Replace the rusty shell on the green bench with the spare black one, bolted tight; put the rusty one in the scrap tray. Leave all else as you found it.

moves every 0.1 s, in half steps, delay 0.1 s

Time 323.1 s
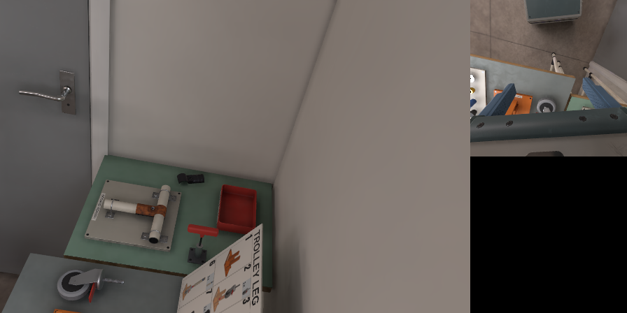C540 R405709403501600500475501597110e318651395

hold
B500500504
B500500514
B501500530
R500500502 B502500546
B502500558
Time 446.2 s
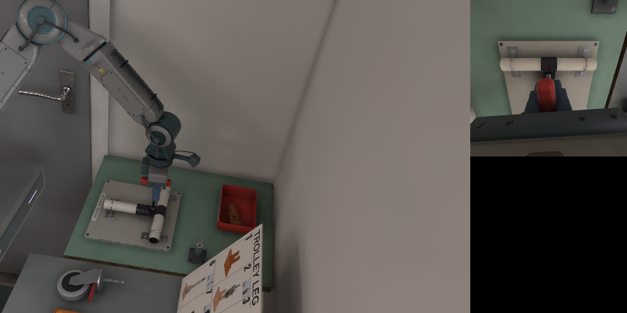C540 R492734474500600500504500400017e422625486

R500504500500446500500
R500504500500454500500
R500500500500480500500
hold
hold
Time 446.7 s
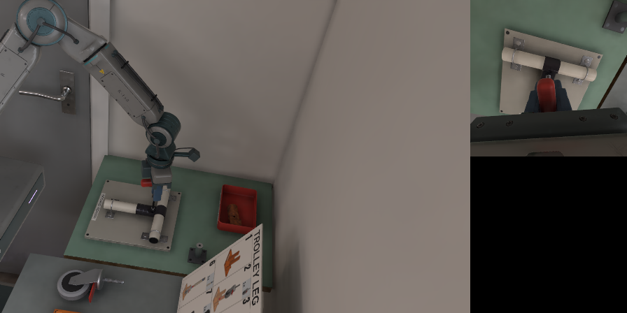C540 R492734474500600500529500404017e422623483

R500494500498490500500
R500488500498476500500
R498488502500440500500
R498494502500404500500
R498500502500384502500
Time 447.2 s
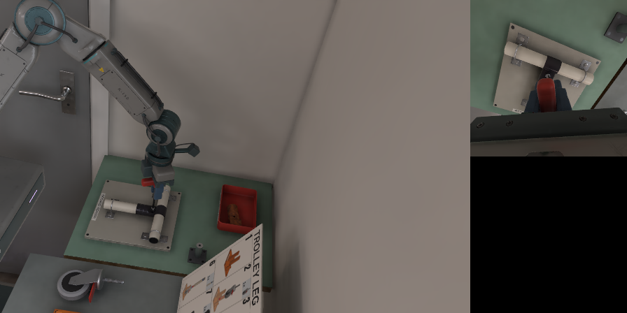C540 R492733474500600500556500417017e422621479

R497500504502380502500
R496500501502380500500
R496500499502380500500
R494500499502380500500
R496500499502380500500
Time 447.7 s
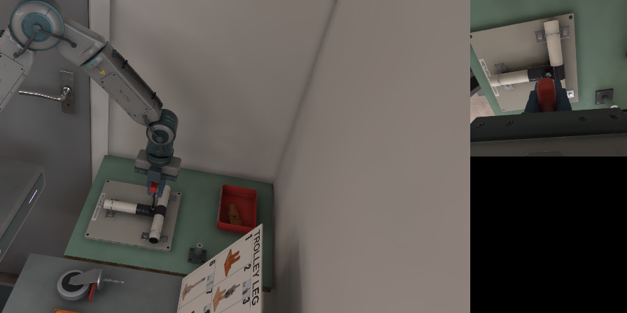C540 R491733474500600500600500498017e424618471

R496500499500382500500
R496498499500388500500
R498500500500428500500
R498502498500472500500
R500504500
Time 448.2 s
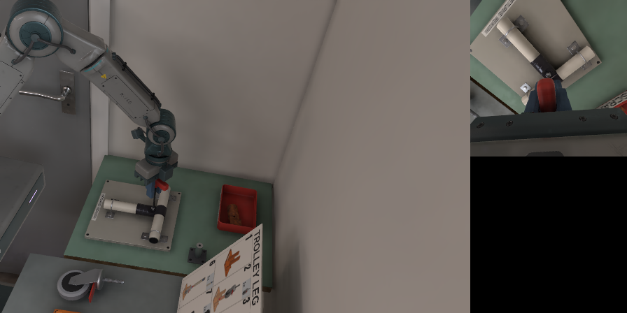C540 R491733474500600500559500580017e426616463

R500504500
R500506498500500500500
R498510498
hold
hold
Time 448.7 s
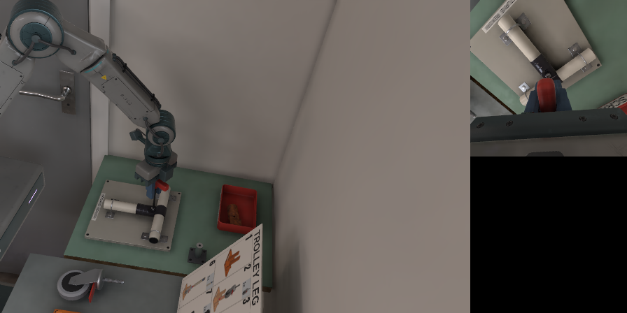C540 R491733474501600500559499581017e426616463

hold
R500506500
R500502500500504502500
R500500500500524502500
R500500500500546500500
R500502500500556500500
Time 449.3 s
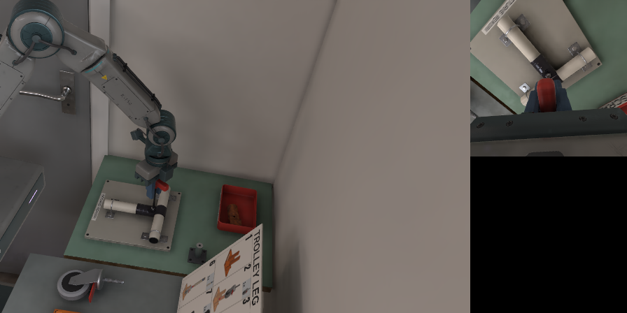C540 R491733474500600500564500577017e426616463

R502502500500558500500
R502502500500558500500
R504502503500560500500
R502502502500560500500
R502502502500558500500
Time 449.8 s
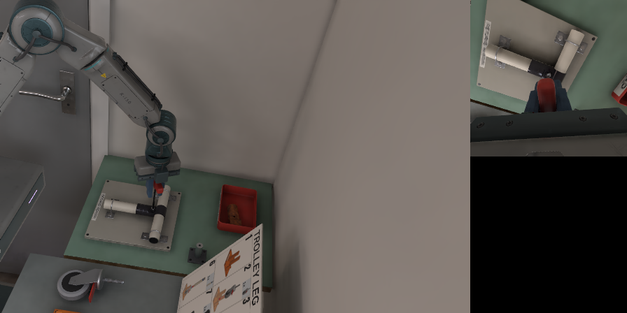C540 R491733474500600500593500536017e425617467

R500502500498558500500
R500502498500558500500
R502504498500554500500
R502504498500550500500e500510524
R502506500500542502500
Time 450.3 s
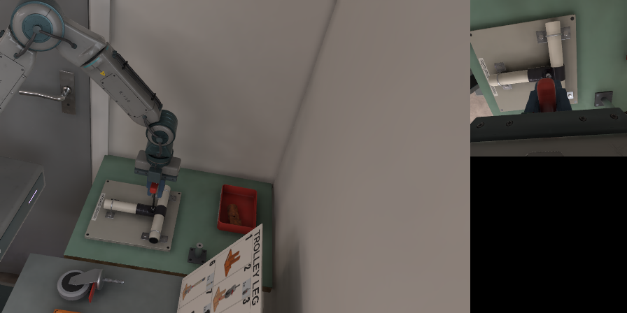C540 R491733474500600500599500486017e424618472

R502510500500532500500
R500510500500518500500
hold
hold
R500506500
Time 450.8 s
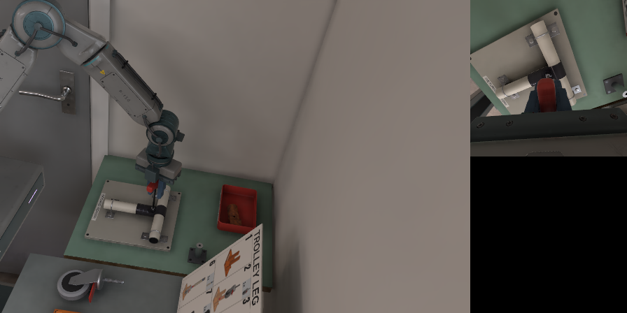C540 R492734474500600500593500462017e424619475

R500502500500504500500
R500500500500522500500
R500500500500544500500
R500500498500556500500
R503500496500558500500
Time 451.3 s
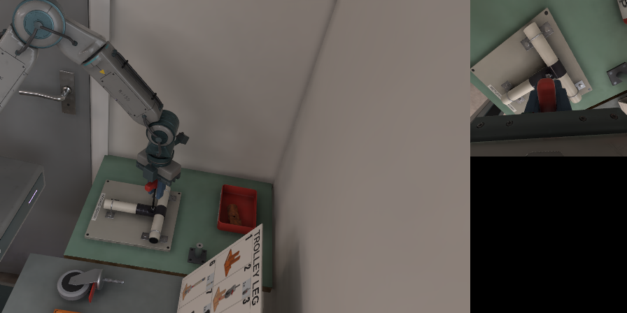C540 R492734474500600500580500439017e423620477

R502500498500558500500
R502500498498558500500
R500500500498558500500
R498500498500558500500
R501502496500558500500
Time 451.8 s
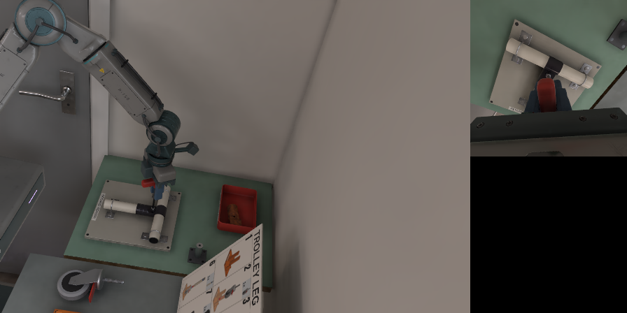C540 R492734474500600500539500408017e422622483

R503502494500556500500
R502502498498554500500
R500502498498550500500e494518531
R498504498498540500500e493524539
R500506498500530500500e495526540
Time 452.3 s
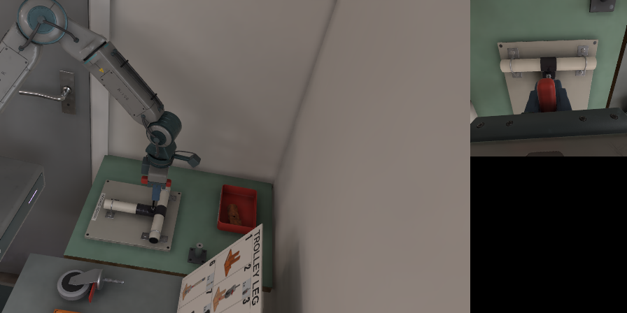C540 R492734473500600500497500400017e421625487

R500506498500518500500
hold
hold
R500506500498450500500
R500506502498410500500
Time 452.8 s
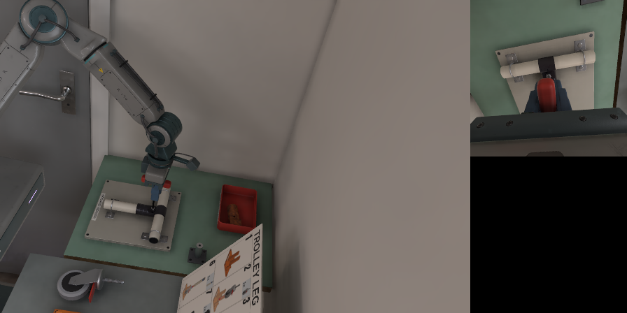C540 R492734473499600500497500400017e421628491

R500506502500426500500
R500504500502468500500
hold
hold
R500494500498490500500
